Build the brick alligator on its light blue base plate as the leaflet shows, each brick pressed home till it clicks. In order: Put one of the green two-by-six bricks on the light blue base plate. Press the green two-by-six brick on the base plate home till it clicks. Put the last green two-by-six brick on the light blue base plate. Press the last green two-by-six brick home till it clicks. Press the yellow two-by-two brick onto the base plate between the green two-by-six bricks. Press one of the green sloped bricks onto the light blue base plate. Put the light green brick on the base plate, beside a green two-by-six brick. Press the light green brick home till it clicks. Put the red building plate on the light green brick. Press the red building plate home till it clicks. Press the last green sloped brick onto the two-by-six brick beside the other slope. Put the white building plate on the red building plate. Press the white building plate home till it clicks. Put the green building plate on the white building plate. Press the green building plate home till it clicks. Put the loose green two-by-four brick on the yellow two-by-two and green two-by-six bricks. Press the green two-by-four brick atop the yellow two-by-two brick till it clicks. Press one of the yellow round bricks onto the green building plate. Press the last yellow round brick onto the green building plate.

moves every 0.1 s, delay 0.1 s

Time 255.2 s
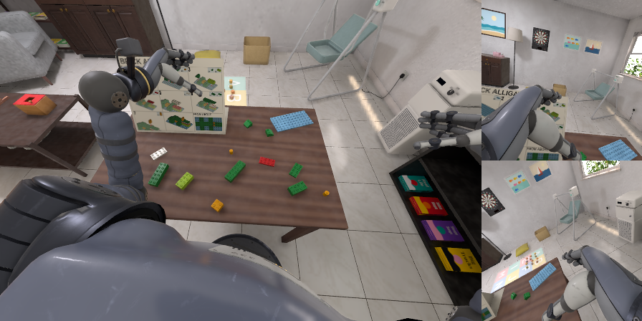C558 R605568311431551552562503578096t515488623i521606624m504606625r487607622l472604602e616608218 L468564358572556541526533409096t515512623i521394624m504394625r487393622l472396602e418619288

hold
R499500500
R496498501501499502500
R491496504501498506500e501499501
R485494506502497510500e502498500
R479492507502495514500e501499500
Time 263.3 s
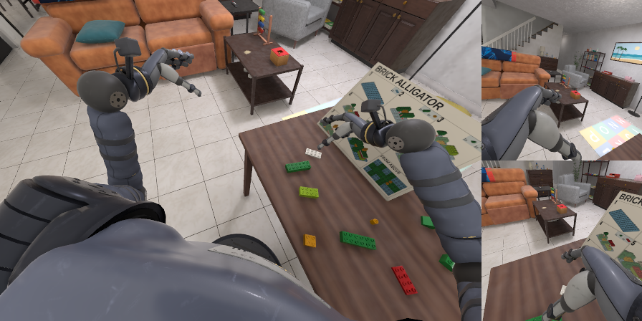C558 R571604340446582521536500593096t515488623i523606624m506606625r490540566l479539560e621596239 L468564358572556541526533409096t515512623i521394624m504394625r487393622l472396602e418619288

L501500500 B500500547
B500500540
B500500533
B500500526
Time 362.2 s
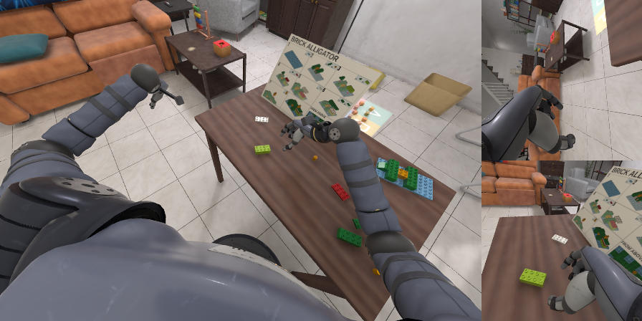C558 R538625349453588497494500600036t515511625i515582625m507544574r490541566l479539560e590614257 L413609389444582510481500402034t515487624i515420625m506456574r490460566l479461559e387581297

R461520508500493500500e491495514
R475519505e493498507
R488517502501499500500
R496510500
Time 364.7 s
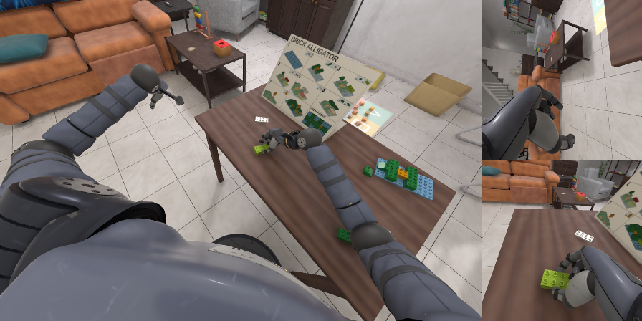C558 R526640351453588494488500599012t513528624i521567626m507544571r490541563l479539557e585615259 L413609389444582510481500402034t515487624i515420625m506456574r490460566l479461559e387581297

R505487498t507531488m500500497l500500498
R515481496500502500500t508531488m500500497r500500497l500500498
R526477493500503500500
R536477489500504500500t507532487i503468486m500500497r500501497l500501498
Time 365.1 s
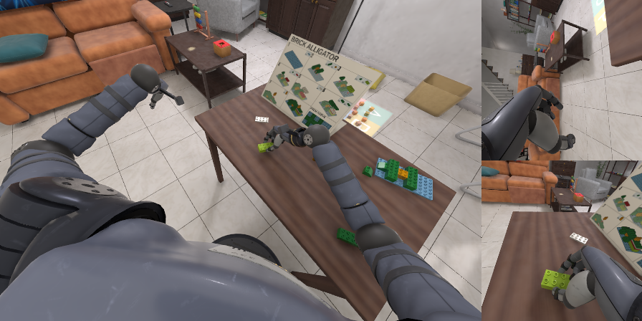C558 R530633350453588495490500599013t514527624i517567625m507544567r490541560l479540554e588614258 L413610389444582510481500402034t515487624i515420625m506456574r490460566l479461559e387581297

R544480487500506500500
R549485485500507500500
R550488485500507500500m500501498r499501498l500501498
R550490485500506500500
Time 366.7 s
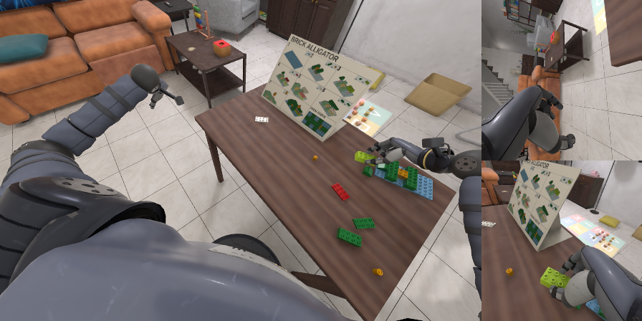C558 R618620326455588515529499596013t520527625i515567625m507545563r490543556l478542551e623600220 L413609389444582510481500402034t515487624i515420625m506456574r490460566l479461559e387581297

R551502485500507500500
R551503485500507500500t499531487i506468486
R551504485500507500500
R551505485500507499500
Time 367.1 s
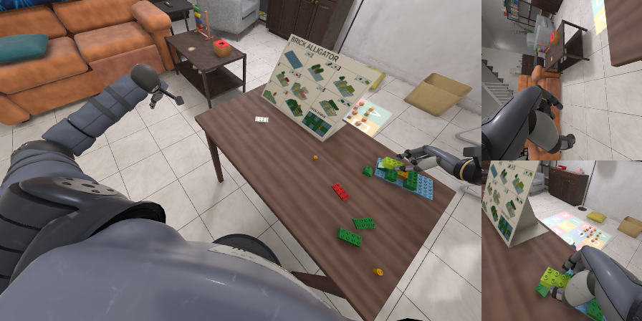C558 R640621320457588519539499592014t518527624i515567625m507545563r490543556l478542551e626596215 L413609389444582510481500402034t515487624i515420625m506456574r490460566l479461559e387581297

R550506485500507499500
R550508486500507500500
R548511486500506500500
R542514488500506500500
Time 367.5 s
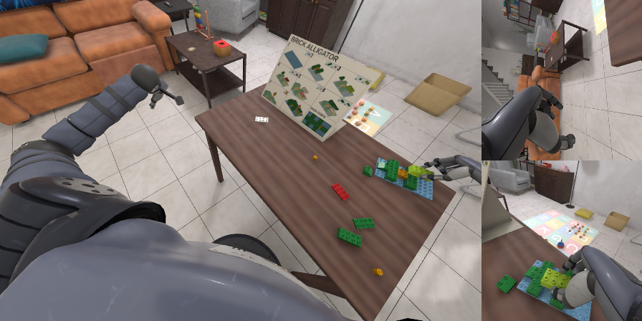C558 R663624314459588524549499587014t516527624i515567625m507545563r490543556l478542551e628593215 L413609389444582510481500402034t515487624i515420625m506456574r490460566l479461559e387581297

R534515490500505499500
R522514494500503499500
R511512497
R503507499
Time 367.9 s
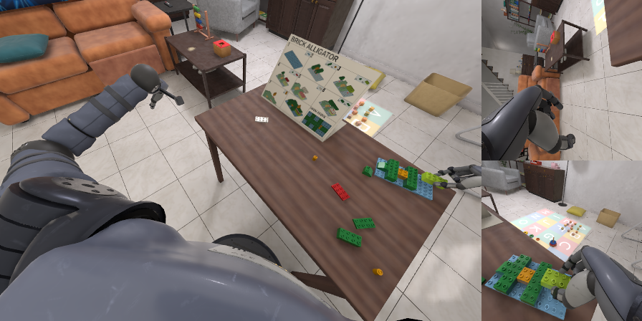C558 R676630310460588527553499584014t516527624i515567625m507545563r490543556l478542551e628592219 L413609389444582510481500402034t515487624i515420625m506456574r490460566l479461559e387581297

hold
R500500500
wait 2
R500500500500500499500t501531488
R500501500500499499500
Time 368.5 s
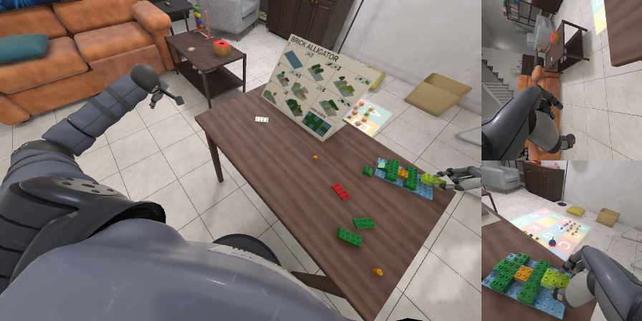C558 R676631310461588526554499584014t516527624i515567625m507545563r490543556l478542551e628592220 L413609389444582510481500402034t515487624i515420625m506456574r490460566l479461559e387581297

R500501500501499499500
R499502500501499498500
R499506499
R500509500
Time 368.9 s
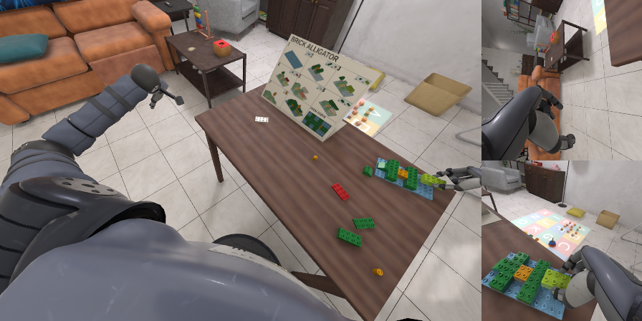C558 R676632310463589527552496585014t514527624i515567625m507545563r490543556l478542551e627593219 L413609389444582510481500402034t515487624i515420625m506456574r490460566l479461559e387581297

R499509501
R498507502
R498505501
R499503500
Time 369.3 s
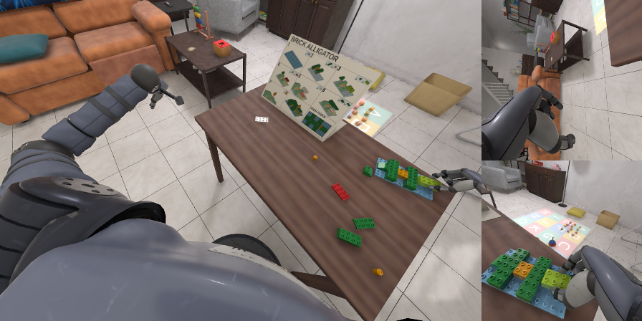C558 R675636310463589527552496585014t514527624i515567625m507545563r490543556l478542551e626594220 L413609389444582510481500402034t515487624i515420625m506456574r490460566l479461559e387581297

R500503500
R500504500
R500503501
R501503501
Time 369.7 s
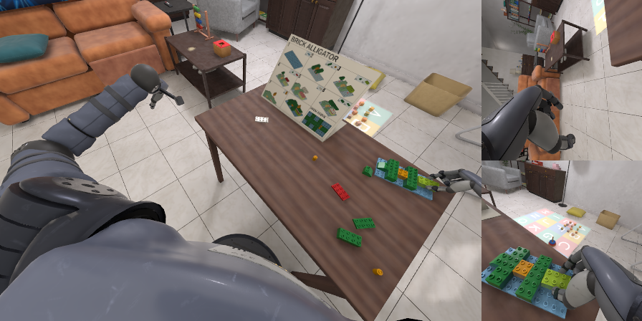C558 R676637310463589527552496585013t514527624i515567625m507545563r490543556l478542551e626595221 L413609389444582510481500402034t515487624i515420625m506456574r490460566l479461559e387581297

R500503500
R499504499
R499504498
hold
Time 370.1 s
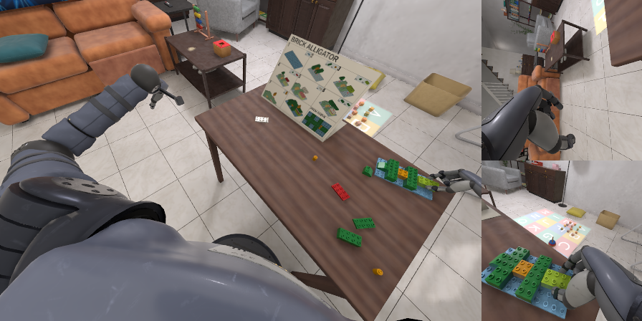C558 R676637310463589527552496585013t515527624i515567625m507545563r490543556l478542551e626595220 L413609389444582510481500402034t515487624i515420625m506456574r490460566l479461559e387581297

hold
hold
R500501500
R500498500
R500498500499502501500
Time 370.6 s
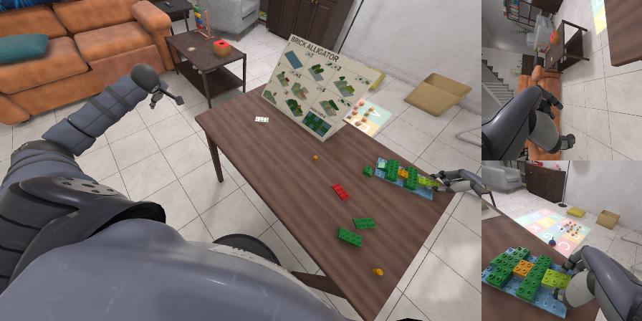C558 R676637310463589527552496585014t515527624i515567625m507545563r490543556l478542551e626595220 L413609389444582510481500402034t515487624i515420625m506456574r490460566l479461559e387581297

R499499500499504501500
R499501500
R499503500
R499503500
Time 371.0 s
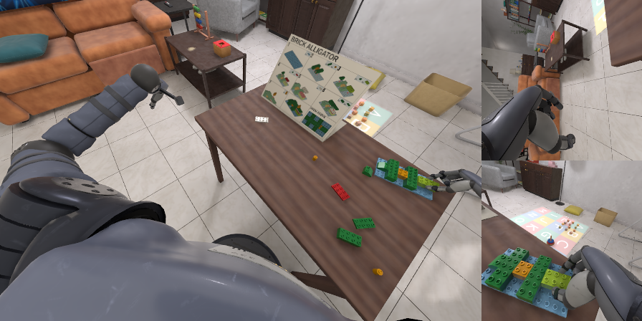C558 R675637310463589527555498583014t514527624i515567625m507545563r490543556l478542551e626595219 L413609389444582510481500402034t515487624i515420625m506456574r490460566l479461559e387581297

R499503500
R500503500
R501503500
hold
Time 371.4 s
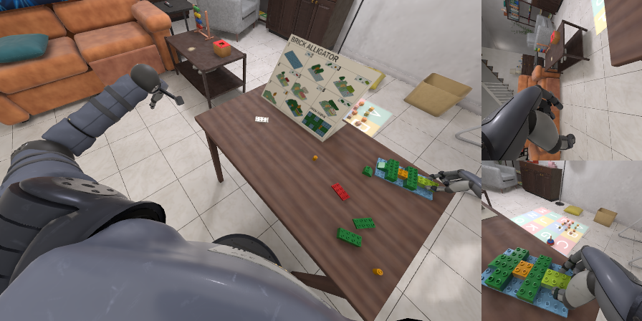C558 R675637310463589527555497583014t515527624i515567625m507545563r490543556l478542551e626595220 L413609389444582510481500402034t515487624i515420625m506456574r490460566l479461559e387581297

hold
R501506500500500501500
R501509500
R500512500
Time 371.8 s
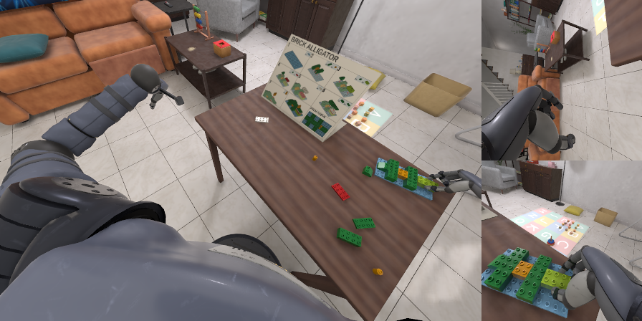C558 R676637311462588528555497583014t515527624i516566625m507545563r490543556l478542551e626595221 L413609389444582511481500402034t515487624i515420625m506456574r490460566l479461559e388581298

R500514500
R500517500
R500519500498499501500
R500518500t503533487i505470487
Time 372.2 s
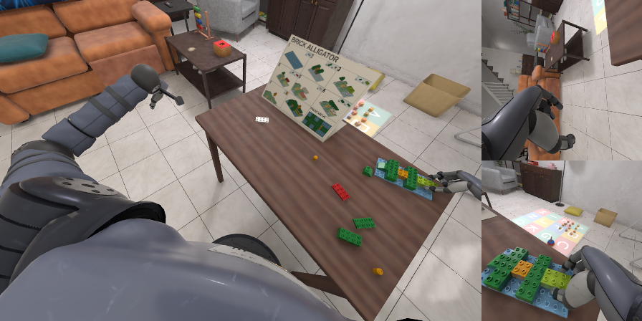C558 R676639311462588529555497583014t516526624i516566625m507545563r490543556l478542551e626596221 L414610389444582511481500402034t515487624i515420625m506456574r490460566l479461559e388581298

hold
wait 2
R500509500499500500500t501526492i504477492
R500504500t500509498i501492498
R500502500t500499500i500501500
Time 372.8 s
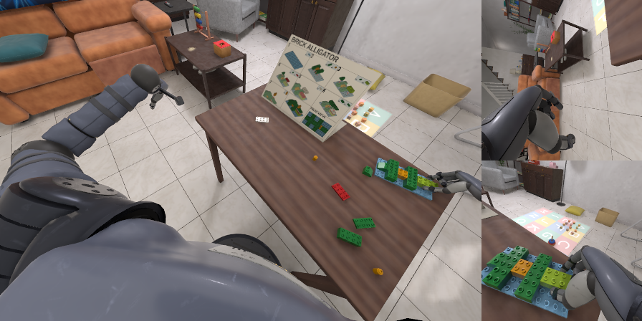C558 R676639311462588528554497584014t516526624i515566625m507545563r490543556l478542551e626595222 L414610389444582511481500402034t515487624i515420625m506456574r490460566l479461559e388581298

R500501500500500500500t500498500i500502500
Rt500497500i500503500
R500499500t500496500i500504500
R500490500t499488499i500513500m500499505r500498504l500498504
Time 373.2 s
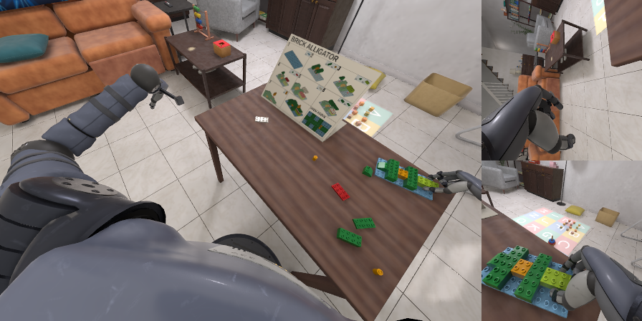C558 R676639310462588527554498584018t516523624i515568625m507545563r490543556l478542551e626595221 L413609389444582510481500402034t515487624i515420625m506456574r490460566l479461559e387581297

R501480501t499487500m500498507r500499504l500499503
R502481503499501495500t499492500m500498508r500498507l501498506
R502489507499501491500i500503500m500500506
R502494508498500489500m500501504r500500503l500500503
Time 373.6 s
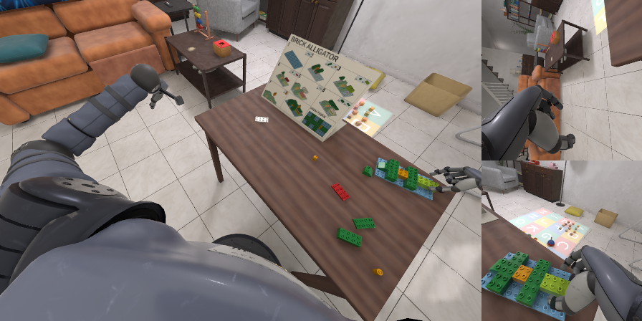C558 R676633312466590527555496583036t515511624i515581625m507543571r490541562l479540556e627594220 L413609389444582510481500402034t515487624i515420625m506456574r490460566l479461559e387581297

R504494509498500489500r500500502l500500502
R504495509498501489500r500500502l500500502
R503498509498501489500
R503500508498500489500i500501500m500500501e501498500
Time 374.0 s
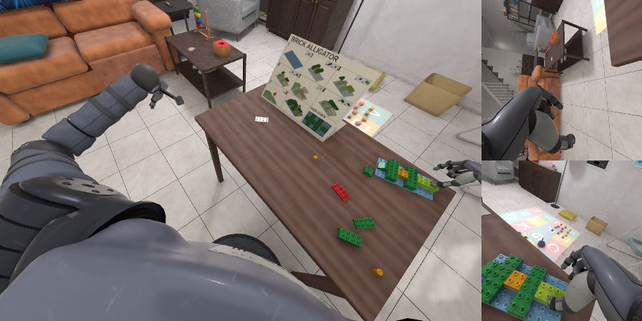C558 R678631315482595524554489583037t515511624i515582625m507544573r490541565l478539559e627593220 L413609389444582510481500402034t515487624i515420625m506456574r490460566l479461559e387581297

R502500508498500490500r500500501
R502500504499500493500
R500500502
hold
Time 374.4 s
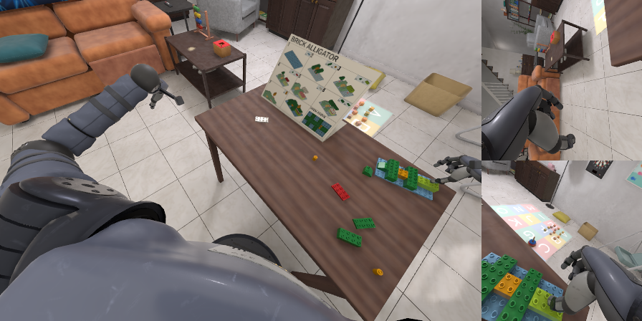C558 R680631318494597522552484584037t515511624i515582625m507544574r490540566l478539559e627593220 L413609389444582510481500402034t515487624i515420625m506456574r490460566l479461559e387581297

hold
R500503500
R500506499
R500507499
R500507500500501500500
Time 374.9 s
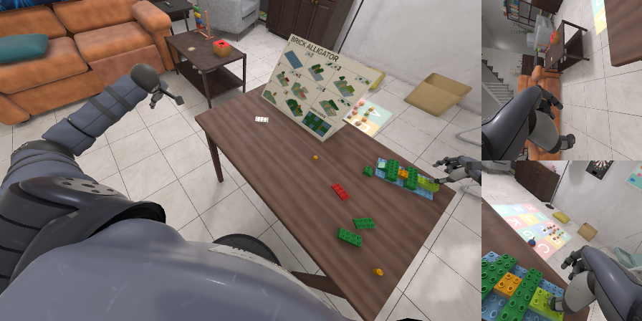C558 R680632318494597522552484584037t515511624i515582625m507544574r490540566l478539559e627593220 L413609389444582510481500402034t515487624i515420625m506456574r490460566l479461559e387581297

R500510500
R499515500
R499520500
R500523500
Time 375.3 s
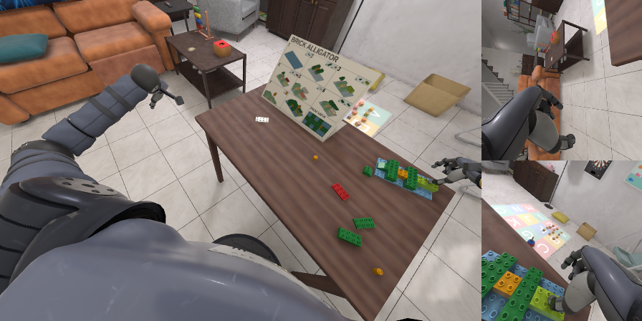C558 R681633318494597523553483583036t515512624i515582625m507544574r490540566l478539559e628594221 L414609389444582511481500402034t515487624i515420625m506456574r490460566l479461559e388581298

R500523501t500499501
hold
hold
R500507500t498496501
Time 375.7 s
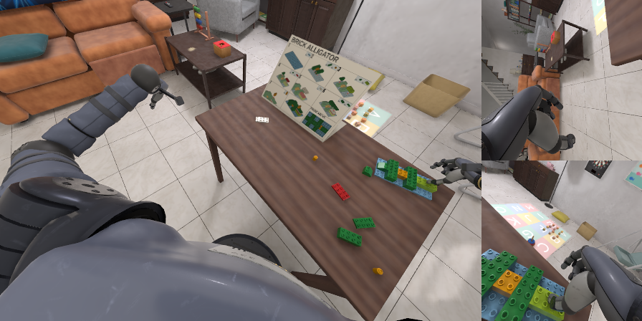C558 R681634318494597522553484583034t516514624i515582625m507544574r490540566l478539559e628594222 L414610389444582511481500402034t515487624i515420625m506456574r490460566l479461559e388581298

R501495500
R501487501t498494501
R500481499
R499476499t500501500
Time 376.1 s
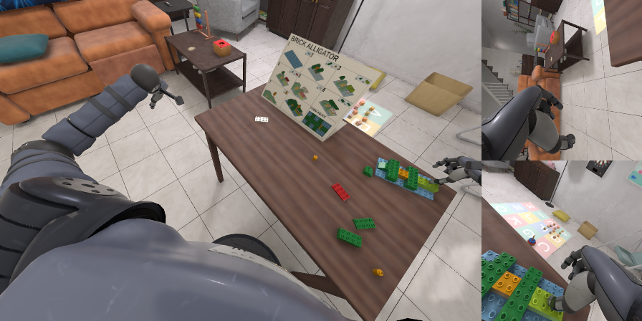C558 R680630318494597522553485583038t514510625i515582625m507544574r490541566l478539559e627592220 L413609389444582510482500402034t515487624i515420625m506456574r490460566l479461559e387581297

R500473500
R501477501
R500485500
R499492500
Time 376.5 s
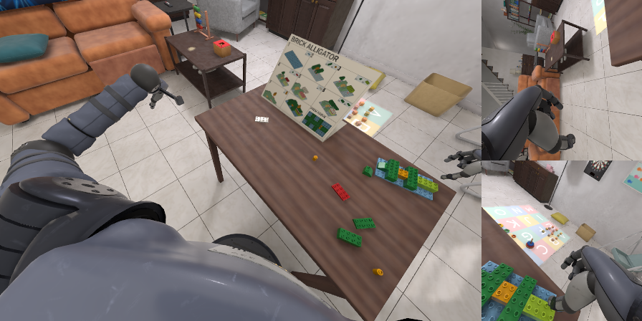C558 R680620318494597522553484583037t514511625i515582625m507544574r490540566l478539559e629589219 L413609389444582510481500402034t515487624i515420625m506456574r490460566l479461559e387581297

hold
hold
hold
hold
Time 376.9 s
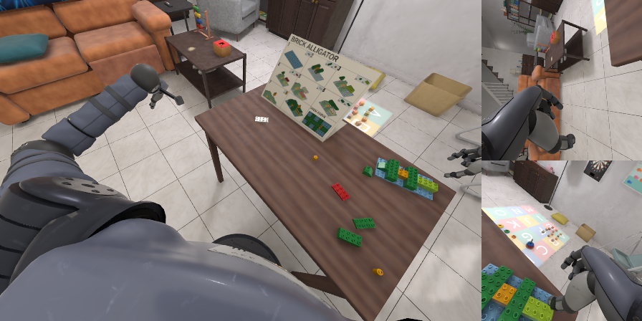C558 R680619318494597522553484583037t514511625i515582625m507544574r490541566l478539559e630589220 L413609389444582510481500402034t515487624i515420625m506456574r490460566l479461559e387581297

hold
Rt500498500i500503501
Rt500491500i500511501
Rt500482500i500518500
Rt501480498i501518498
Rt501486498i501512498
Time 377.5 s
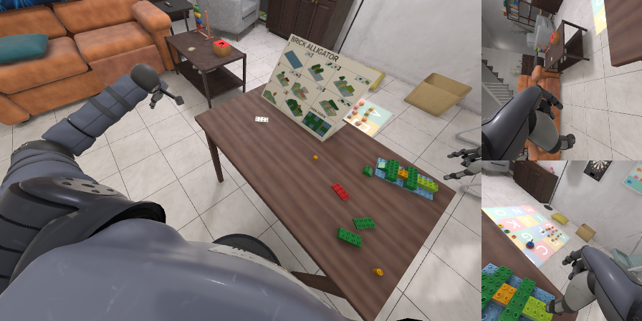C558 R680619318494597522553484583063t515495625i515601625m507544574r490541566l478539559e630589220 L413609389444582510481500402034t515487624i515420625m506456574r490460566l479461559e387581297

hold
Rt500497499
hold
hold
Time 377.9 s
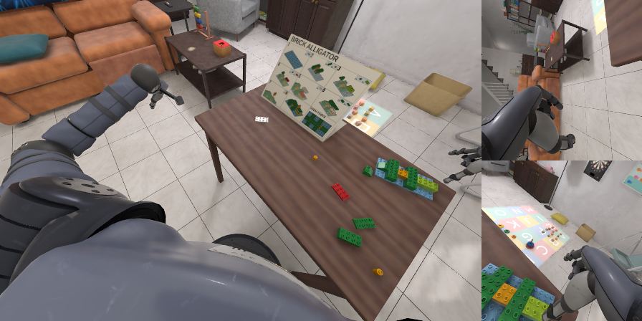C558 R680619318494597522553484583071t515488623i516605624m507544574r490540566l478539559e630589220 L413609389444582510481500402034t515487624i515420625m506456574r490460566l479461559e387581297

hold
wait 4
R496496499500501500500t500504501i500496501
R491492498499502500500t500516501i500484501
R479490497498504500500t500516500i499483498
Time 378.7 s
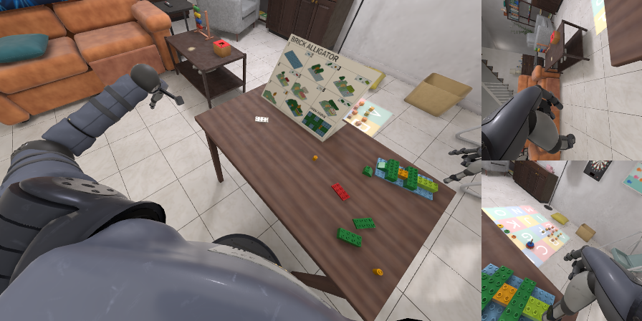C558 R679619318494597523554484583071t515488623i516605624m507544574r490541566l478539559e630589219 L413609389444582510481500402034t515487624i515420625m506456574r490460566l479461559e387581297

R468492495497506500500t500514495i500486493
R459496494497508500500t500511489i501487483
R455499493496509501500t500511484i501489485
R453502493496509501500t501508489i500497493
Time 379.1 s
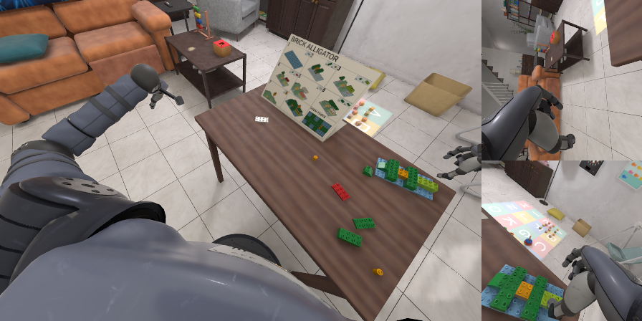C558 R667615315496598519561487578040t515508619i516583617m507544574r490541566l478539559e630589212 L413609389444582510481500402034t515487624i515420625m506456574r490460566l479461559e387581297

R453504494496509501500t500506493i500498498
R452506494496509501500t500502498i500499499
R453507494496509501500t500505499i501494497m500500498r500500498l501500499
R454508494496509500500t500503499i500499499m499500500r500499500l501500500
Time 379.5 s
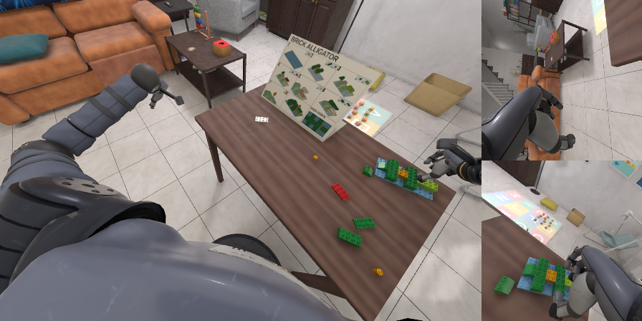C558 R644617312498599514573492568028t516517607i516576608m507544574r490541566l478539559e627594210 L413609389444582510482500402034t515487624i515420625m506456574r490460566l479461559e387581297

R454509494496509500500t500500499
R454511494496509501500m500500501r500500501l500500501e490515515
R454512494495508501500
R455514494495508501500
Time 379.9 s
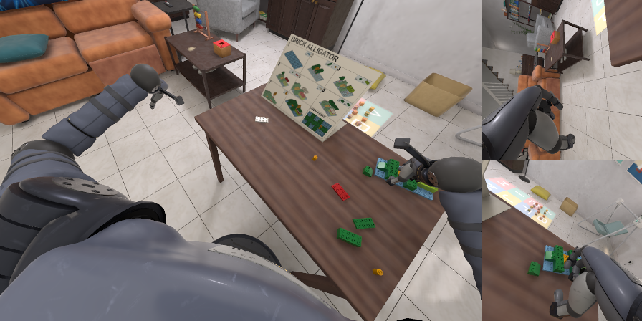C558 R626621309500600509581495559026t516518606i516575607m506544574r490540566l479539559e623599214 L413609389444582510481500402034t515487624i515420625m506456574r490460566l479461559e387581297

R456517494496508501500
R458521494496508500500
R460524494496508500500
R467527496497507500500
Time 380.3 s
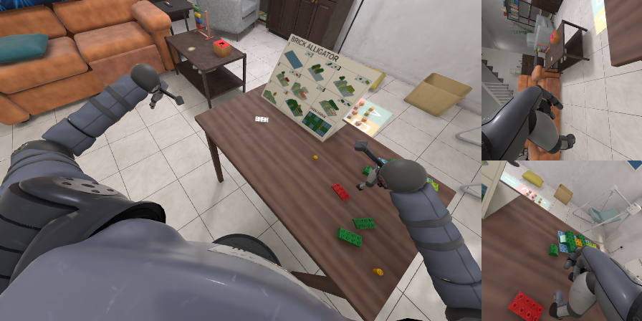C558 R605630305500600503588498547027t516518606i516575607m506544574r490540566l479539560e612611224 L413609389444582510481500402034t515487624i515420625m506456574r490460566l479461559e387581297

R475528497498505500500
R486524498
R494517499499501501500
R498509499
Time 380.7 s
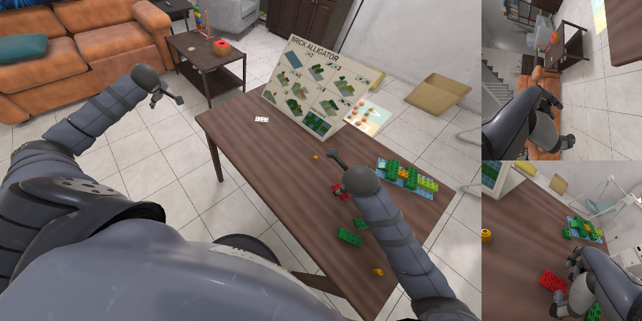C558 R596640304501600501591499542027t516518606i516575607m506544574r490540566l479539560e607615224 L413609389444582510481500402034t515487624i515420625m506456574r490460566l479461559e387581297

hold
R500500500
hold
R501501500
R501505500
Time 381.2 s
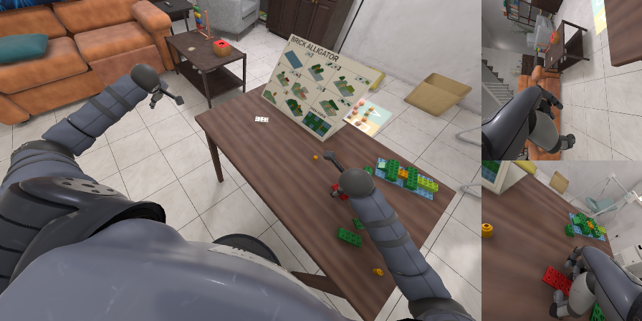C558 R595642304500600500591500541027t516518606i516575607m506544574r490540566l479539560e606616224 L413609389444582510481500402034t515487624i515420625m506456574r490460566l479461559e387581297

R500509500
R500509500
R500507500
R500504500
